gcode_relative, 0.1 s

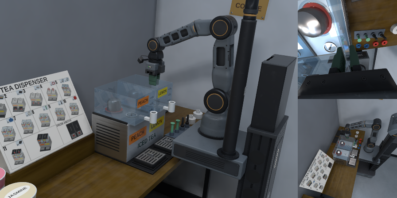R 402 3 291, 0 0 -100, 0 -100 0, 14. Base. Camera -364 1324 733, 48 -81 -33, -85 -53 6

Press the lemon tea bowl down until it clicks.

G91 G1 X0.1 Y1.0 Z18.1 A0.0 B0.0 C3.5 S13.9
